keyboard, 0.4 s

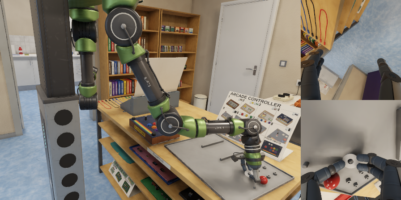R 469 555 726, 20 94 29, -2 -29 96, 23, tips 0 -21 128, 12 20 130, -12 19 130. L -484 424 1405, -17 83 53, -50 39 -78, 126, tips 0 75 145, 12 -74 147, -12 -74 147. Base. Camera 1366, 1 29 96, 100 -4 0

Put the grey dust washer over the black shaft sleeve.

R> r9 x15 thumb 0 2 0 index 0 -2 -1 middle 0 -1 -1
